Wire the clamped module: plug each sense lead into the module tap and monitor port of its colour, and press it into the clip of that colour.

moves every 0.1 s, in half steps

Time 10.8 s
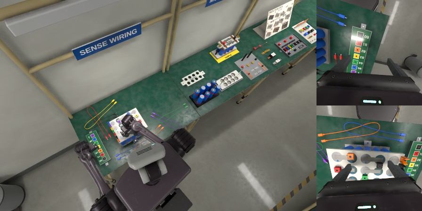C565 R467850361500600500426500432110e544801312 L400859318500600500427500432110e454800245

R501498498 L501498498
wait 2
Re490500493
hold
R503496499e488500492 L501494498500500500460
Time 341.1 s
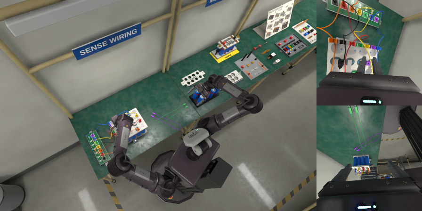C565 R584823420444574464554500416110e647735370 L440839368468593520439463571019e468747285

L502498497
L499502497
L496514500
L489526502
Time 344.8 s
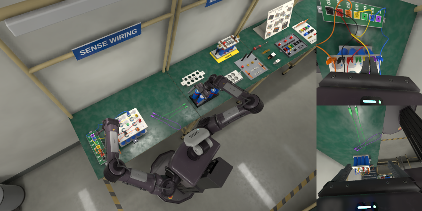C565 R585823420443574464554500416110e647735370 L430846363487597521447475581002e461757279

L471510474e490518493
L476520478e489524498
L483532482e492522505
L489538488
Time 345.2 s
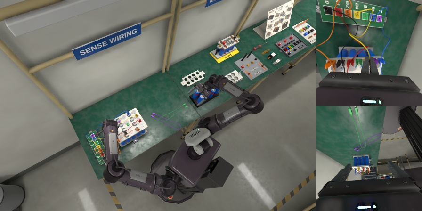C565 R585823420443574464554500416110e648735370 L430849363488597522447475581002e459761278

L489542488
L488556485
L491562477
L495564471491498499513
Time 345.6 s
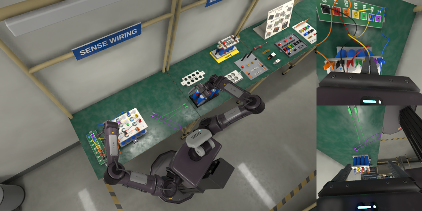C565 R586823420443574464554500416110e647734371 L430849363485596526447471580003e458762277

L496566469
R491500499 L492506502498500499503
hold
hold
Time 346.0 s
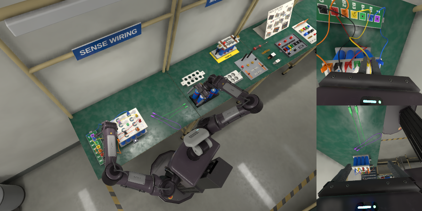C565 R583823420444574464554500416110e647735371 L428851363487596526447471580016e458762275

L505500496497500501497
L508490498499500502497
L505494496499500502512
L506490502501496503500
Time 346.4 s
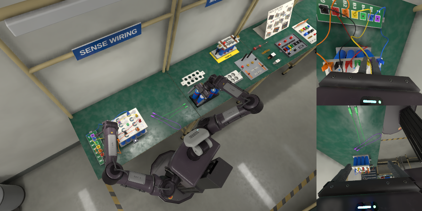C565 R585823420443574464554500416110e647735370 L429850363485596525447471580018e458762276

L513478509500490507500
L529470521500486512500
L547464535501484517500
L560458544504484517500
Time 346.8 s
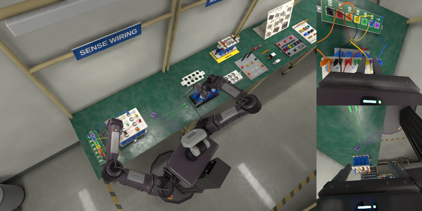C565 R582823419444575464554500416110e647735370 L429848363470594518441467574019e460759280

R513500501 L567454551505490510511e522476543
L571454553509496501500e517480532
R518502505 L517490504499500502500e499506502 B500500500
L516490505500502500500e497508498
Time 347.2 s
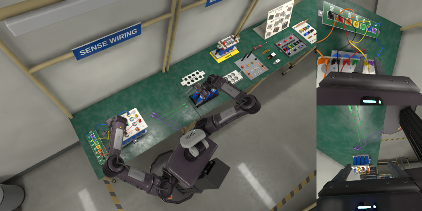C565 R583823419444574464554500416110e646734370 L429847363460591513441464572028e462757285

hold
L518496505504500491491
L522496507505502489500
L520496506
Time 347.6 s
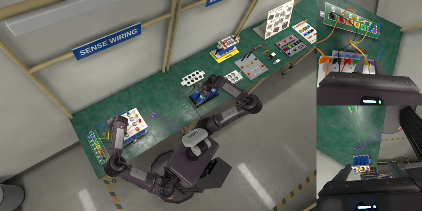C565 R583823419444574464554500416110e647734370 L429847363461591513440464572028e462757285

L518496505
L512494508
L507494507
L507496504
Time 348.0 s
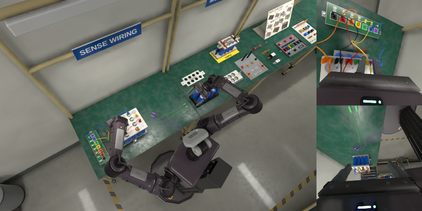C565 R583823420444574463555500416110e647735370 L429848362462592513440465572020e462758284

hold
L503498502
R501500498
L503494499
